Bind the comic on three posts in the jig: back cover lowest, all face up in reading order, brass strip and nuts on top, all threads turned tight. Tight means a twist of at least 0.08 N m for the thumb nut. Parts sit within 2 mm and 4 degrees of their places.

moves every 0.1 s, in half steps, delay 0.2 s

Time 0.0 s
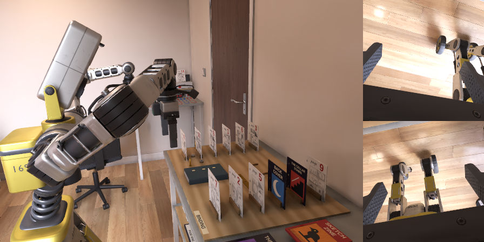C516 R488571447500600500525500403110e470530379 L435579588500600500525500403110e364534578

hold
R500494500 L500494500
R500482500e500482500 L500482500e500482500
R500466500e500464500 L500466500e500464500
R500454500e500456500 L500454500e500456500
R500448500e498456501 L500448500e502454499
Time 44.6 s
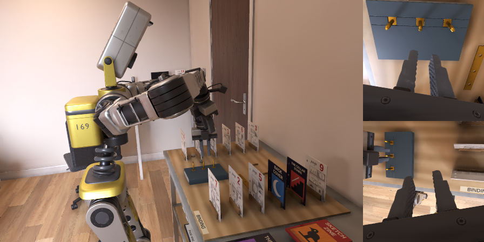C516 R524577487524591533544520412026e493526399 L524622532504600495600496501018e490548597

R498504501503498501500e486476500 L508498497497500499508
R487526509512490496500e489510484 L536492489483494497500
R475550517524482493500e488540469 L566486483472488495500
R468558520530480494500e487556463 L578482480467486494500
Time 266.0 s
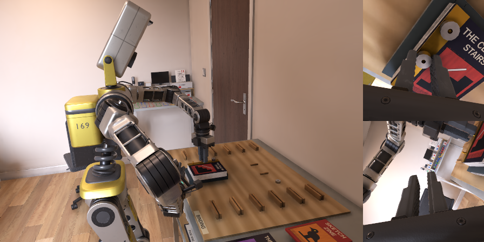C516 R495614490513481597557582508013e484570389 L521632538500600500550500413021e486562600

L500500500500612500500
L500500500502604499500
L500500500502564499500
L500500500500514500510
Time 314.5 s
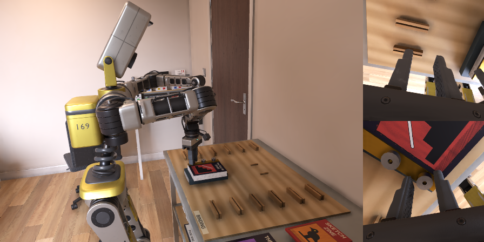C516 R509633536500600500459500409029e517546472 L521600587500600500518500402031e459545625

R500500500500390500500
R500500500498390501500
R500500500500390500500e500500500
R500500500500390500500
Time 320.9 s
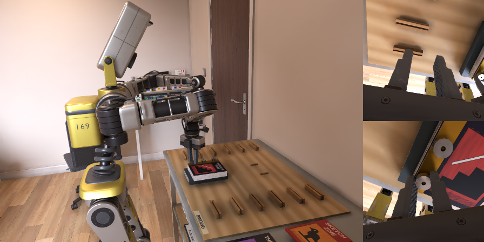C516 R509633536500600500570500429020e518548471 L521600587500600500518500402031e459545625

R498500501500610500500
R498500501500610500500
R499500503500610500500
R501500502501612502500e498488504
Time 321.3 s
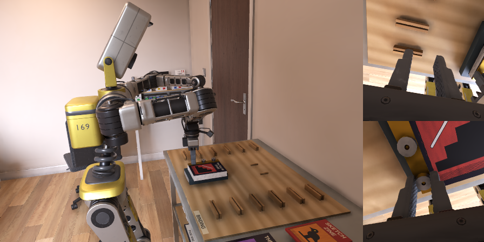C516 R509633536500600500484500401019e517547472 L521600587500600500518500402031e459545625

R501500502503612501500
R499500503502610499500
R499500503502604499500
R501500502502580499500
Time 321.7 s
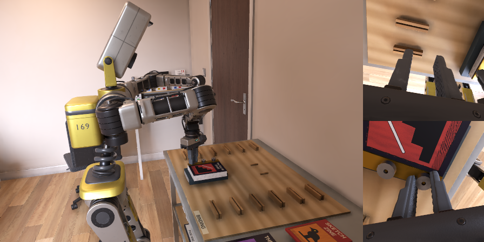C516 R509633536500600499416500446019e517545473 L521600587500600500518500402031e459545625

R501500502502552499500
R501500502500538500500
R501500502500536500500
R501500502502536499500
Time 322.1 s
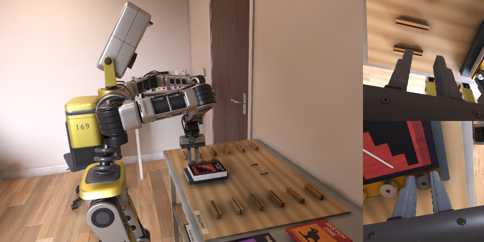C516 R509633536500600500401500486019e517544473 L521600587500600500518500402031e459545625

R501500502502542499500
R501500502502568499500
R501500502500596500500
R501500502500608500500
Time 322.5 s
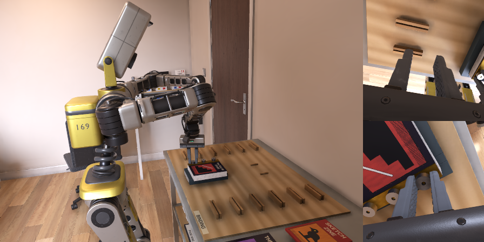C516 R509633536500600500404500527019e516543473 L521600587500600500518500402031e459545625

R500500500500500500500
hold
hold
hold
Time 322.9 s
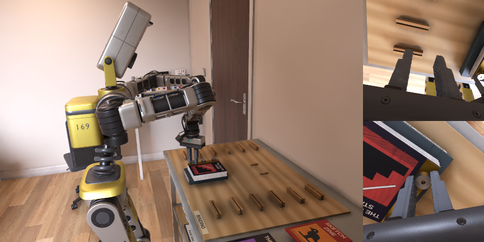C516 R509633536500600500411500545020e516543474 L521600588500600500518500402031e459545625

hold
R499500498500500500510
R499500498500500500509
R500500500
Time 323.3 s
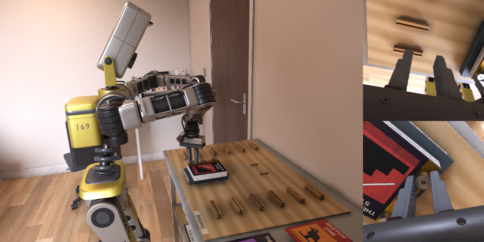C516 R509633536500600500411500545031e516543473 L521600587500600500518500402031e459545625

R500500500498492501500
R500500500498478501500
R500500500500460500500
R502500499500442500500
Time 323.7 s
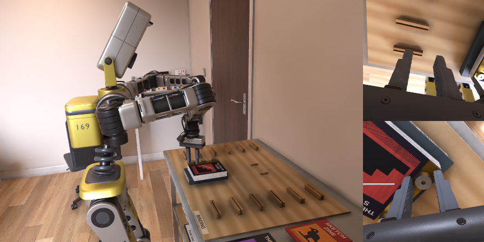C516 R509633536499600500409500541029e516543473 L521600587500600500518500402031e459545625

R500500500500432500500
R501500502500432500486
R500500500500476500500
R500500500500548500500e498490504
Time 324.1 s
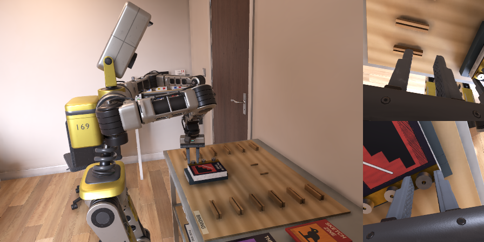C516 R509633536500600500400500491024e517545473 L521600587500600500518500402031e459545625

R500500500500592500500
R500500500500606500500
R500500500500606500500
R500500500499606498510
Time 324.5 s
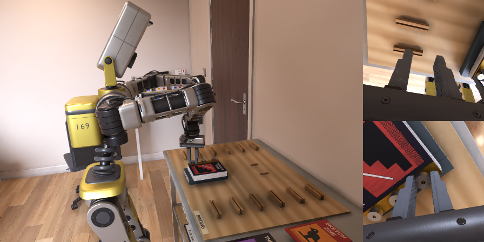C516 R509633536499600500410500544020e516543473 L521600587500600500518500402031e459545625

R500500500499608498500
R500500500500608500500e494484509
R500500500500606500500
R500500500500606500500
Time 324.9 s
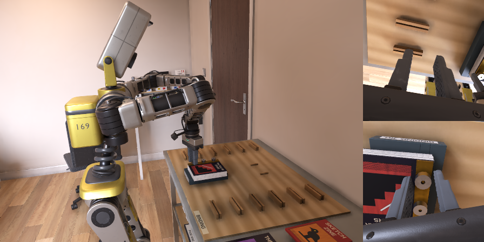C516 R509633536500600500460500592030e516542474 L521600587500600500518500402031e459545625

R500500500500578500500
R500500500500536500500
hold
hold
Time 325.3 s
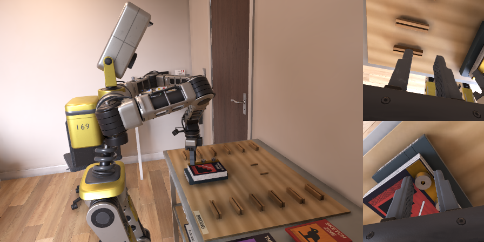C516 R509633536500600500523500597030e515538476 L521600587500600500518500402031e459545625

R500480500
R503456493
R515440473
R526432453
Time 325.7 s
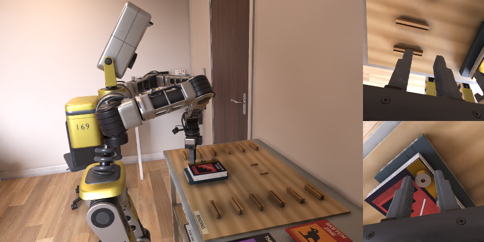C516 R509630536500600500524500597030e515537476 L521600587500600500518500402031e459545625

R534428440
R535428434
R537428433
R536432436
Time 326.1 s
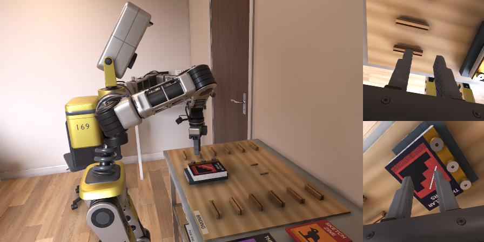C516 R516612523500600500524500597030e515526459 L521600587500600500518500402031e459545625

R528444446
R520458459
R512478479
R505494494
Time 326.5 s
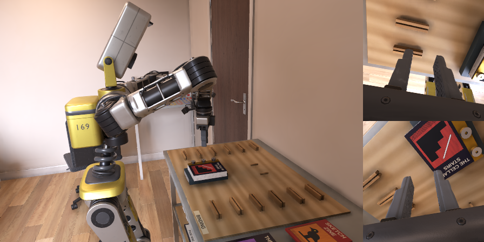C516 R522601512500600500524500597030e514521447 L521600587500600500518500402031e459545625

hold
R500500500
hold
hold
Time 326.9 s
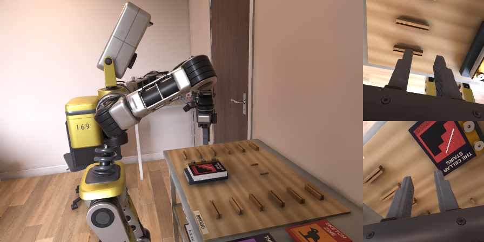C516 R523599511500600500524500597030e513520444 L521600587500600500518500402031e459545625

hold
hold
hold
hold
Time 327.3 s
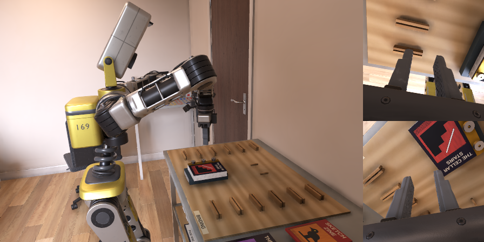C516 R523599511500600500524500597030e513520444 L521600587500600500518500402031e459545625

hold
hold
hold
hold
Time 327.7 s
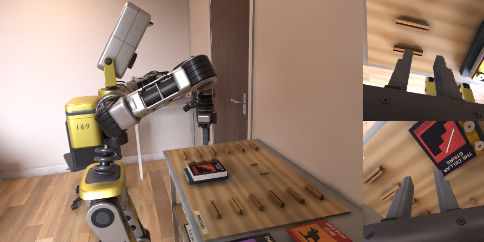C516 R523599511500600500524500597030e513520444 L521600587500600500518500402031e459545625

done
